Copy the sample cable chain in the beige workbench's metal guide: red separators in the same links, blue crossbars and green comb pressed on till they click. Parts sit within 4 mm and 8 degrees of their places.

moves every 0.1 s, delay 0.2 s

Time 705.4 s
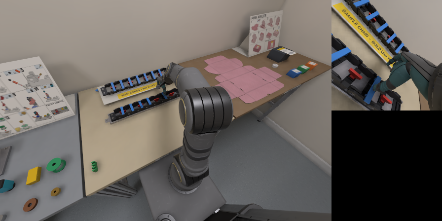C552 R494618385498600503454496588044t513500604i512578605m506536562e520545289 E473552

hold
hold
R499515499
Rt499503501
hold
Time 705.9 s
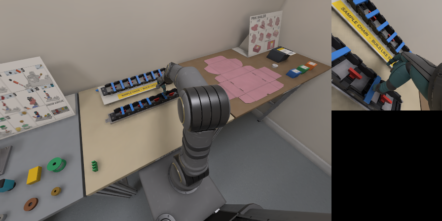C552 R494618386500600502454499589044t513500604i512578605m506536562e519546291 E473552

R499511499
R499506499
R499497499
R499486499t499504501
R500482499t499503501
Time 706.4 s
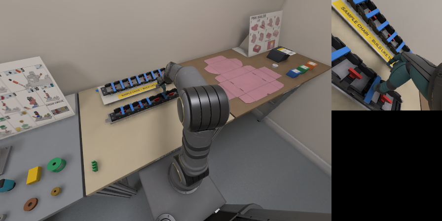C552 R494618385500600501454499589044t513500604i512578605m506536562e519546291 E473552

R500484500t499500500
Rt500498500
hold
hold
hold
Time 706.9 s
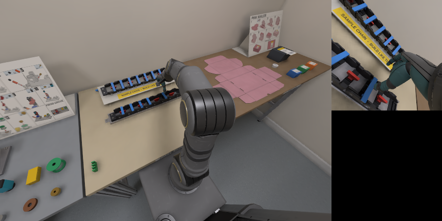C552 R495613385499600503454497589042t512502605i512578605m506536562e521545287 E473552

B501504500
B502517500
B504531500
B505538500
B504534500
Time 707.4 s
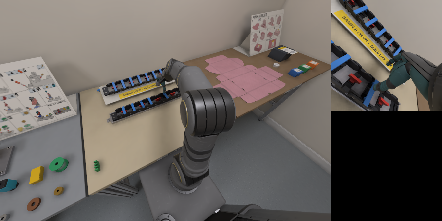C551 R491613381498600503454496589043t513501605i512578605m506536562e518545284 E473552

B502521500
hold
hold
hold
hold
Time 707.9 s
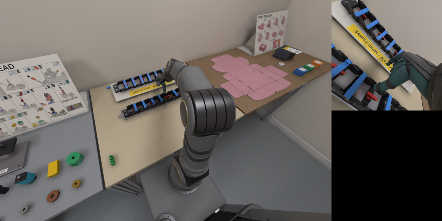C552 R492615382499600503454496589043t513501605i512578605m506536562e517547284 E473552

R500496500
R499492501t500501500i500496500
R491488503t500507500i500491500
R480486506500499500500t500510500i500487500
R466483509501498500500t500510500i500488500
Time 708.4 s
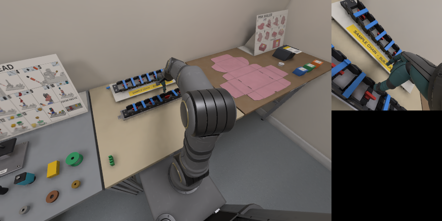C552 R498614385499600503454496589041t513502605i512576605m506536562e524547287 E473552

R454478511501497501500t500509500i500488500
R444475514501496501500t500508500i500495500
R438476515501495501500t500508500i500495500
R436481516502495501500t500503500i500499500
R435487516502496501500t500502499i501493499m500500499
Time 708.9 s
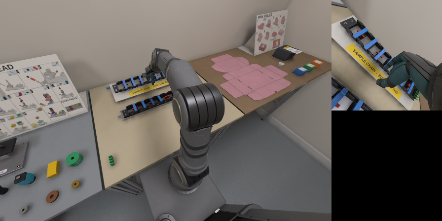C552 R481605390498600504451496587020t512516605i512560605m506536562e520548291 E473552

R435492516502496502500t500502500i500498500m499500500
R434495516502496502500t500502500i500499500
R434498515502495502500t501507499i501496499m500500499
R435500516502495501500t500503500i500499500m500500501
R435504516502495501500t500504499i500497499m500501500
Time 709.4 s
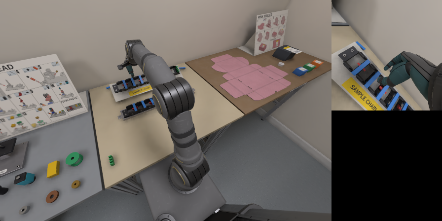C552 R453600397496600506446493584014t513520605i513557605m505536562e509554303 E473552

R435509516502496502500t499500501i499502501m500500501
R441517514503496503500t500499500
R448524512504496504500
R460527510505497504500
R470527507504498504500
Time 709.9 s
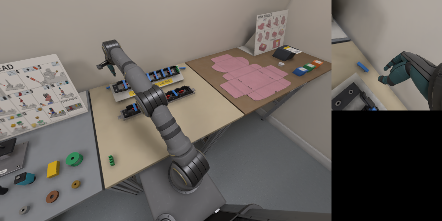C552 R425604403494600508440490580011t513523605i513556605m505536562e493572317 E473552

R483519505503499503500
hold
hold
hold
hold
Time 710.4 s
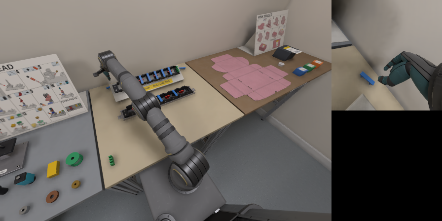C552 R415613406490599512439484578012t513522604i512557606m505536562e487584322 E473552

hold
hold
R501499500
R501498500
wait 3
R500511500499500499500
R500522501497501498500
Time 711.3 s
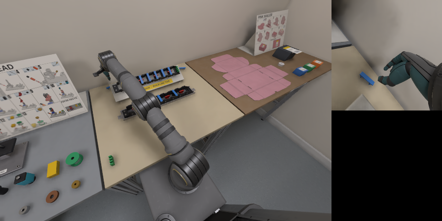C552 R415612406490599512439484577012t513522604i512557606m505536562e487583322 E473552

R500530501497501497500
R501530501497501497500
R501527500
R501523500t500503500i500496500
R500517500t500505500i501494500
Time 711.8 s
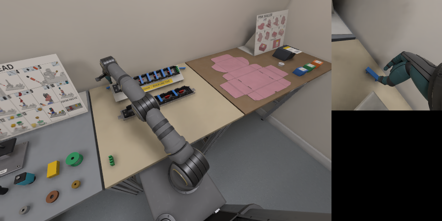C552 R415622406493599509439489579012t513522604i512557606m505536562e486586322 E473552

R500511500i501494500
R501506500t500504500i501494500
R501502500t500504500i501494500
Ri500498499
Rt500502499i500495498
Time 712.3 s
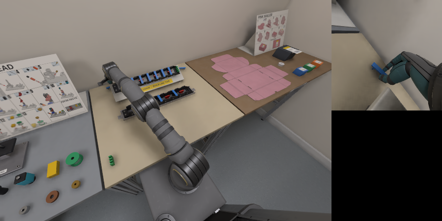C552 R415628406494599509439489579004t513527604i513550606m505536562e486586322 E473552

Rt500506498i501491497m500500498
Rt501510497i502488496m500500497
Rt501510497
Rt501511496m500500497
Rm500500497
